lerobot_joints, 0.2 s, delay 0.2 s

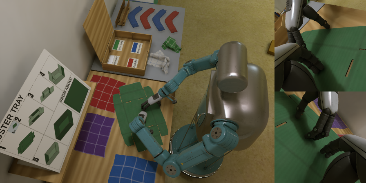R joints 40 21 -59 117 13 -77 37, 446 -5 17, 7 4 -100, 85 51 8, 96, tips 15 -13 123, 21 106 124, 4 107 125. L joints 44 27 -36 95 70 -83 -50, 476 117 17, 0 0 -100, -4 100 0, 56, tips 15 -11 124, 21 -81 125, 4 -83 125. Torso joints 251. Base. Camera 375 628 1256, 14 -50 -85, -97 -26 0
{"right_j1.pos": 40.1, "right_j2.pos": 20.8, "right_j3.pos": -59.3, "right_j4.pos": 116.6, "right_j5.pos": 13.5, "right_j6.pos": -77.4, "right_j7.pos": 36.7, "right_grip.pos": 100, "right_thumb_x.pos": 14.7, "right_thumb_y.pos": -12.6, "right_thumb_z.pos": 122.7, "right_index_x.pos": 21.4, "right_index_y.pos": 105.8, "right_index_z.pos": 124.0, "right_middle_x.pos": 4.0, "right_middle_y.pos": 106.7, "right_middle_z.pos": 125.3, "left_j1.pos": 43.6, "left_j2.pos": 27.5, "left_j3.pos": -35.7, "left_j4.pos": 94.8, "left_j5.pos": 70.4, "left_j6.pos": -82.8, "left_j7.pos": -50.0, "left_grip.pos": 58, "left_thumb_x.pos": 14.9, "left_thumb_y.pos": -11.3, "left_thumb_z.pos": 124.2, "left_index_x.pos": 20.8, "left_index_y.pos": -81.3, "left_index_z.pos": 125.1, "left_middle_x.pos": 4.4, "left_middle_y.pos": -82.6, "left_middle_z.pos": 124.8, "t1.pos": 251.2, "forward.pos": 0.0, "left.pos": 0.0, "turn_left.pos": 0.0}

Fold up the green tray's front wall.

{"right_j1.pos": 41.0, "right_j2.pos": 20.3, "right_j3.pos": -58.8, "right_j4.pos": 117.1, "right_j5.pos": 14.0, "right_j6.pos": -78.6, "right_j7.pos": 36.6, "right_grip.pos": 100, "right_thumb_x.pos": 15.7, "right_thumb_y.pos": -7.8, "right_thumb_z.pos": 124.1, "right_index_x.pos": 21.5, "right_index_y.pos": 105.9, "right_index_z.pos": 123.9, "right_middle_x.pos": 4.0, "right_middle_y.pos": 106.3, "right_middle_z.pos": 124.8, "left_j1.pos": 43.3, "left_j2.pos": 27.5, "left_j3.pos": -35.7, "left_j4.pos": 94.4, "left_j5.pos": 70.4, "left_j6.pos": -82.5, "left_j7.pos": -50.5, "left_grip.pos": 58, "left_thumb_x.pos": 15.1, "left_thumb_y.pos": -12.1, "left_thumb_z.pos": 124.5, "left_index_x.pos": 20.9, "left_index_y.pos": -81.6, "left_index_z.pos": 125.2, "left_middle_x.pos": 4.4, "left_middle_y.pos": -82.0, "left_middle_z.pos": 124.8, "t1.pos": 251.0, "forward.pos": 0.0, "left.pos": 0.0, "turn_left.pos": 0.0}
